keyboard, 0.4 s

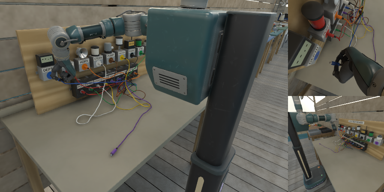R -381 349 782, -57 81 -13, 56 51 65, 0, tips 15 37 106, 19 57 108, 7 45 62, -10 43 55, -22 42 50. Base. Camera 557, 2 46 89, 100 -5 0

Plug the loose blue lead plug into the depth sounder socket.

> a13 f2 w11 thumb 0 -1 1 index 0 1 1
